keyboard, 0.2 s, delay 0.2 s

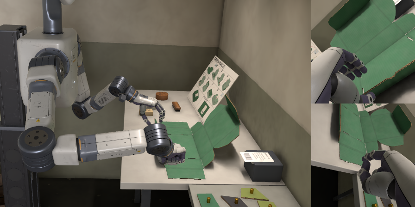R 78 632 1069, 14 98 13, 36 -17 92, 0, tips 32 78 94, 29 110 121, 5 40 64, -10 38 59, -22 38 55. L 30 645 1511, 34 94 -1, -94 34 2, 39, tips 15 -20 124, 20 -74 125, 4 -74 125, -13 -74 122, -27 -77 109. Base. Camera 745, 2 35 94, 100 -5 0

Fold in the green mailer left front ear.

L> r1 w2
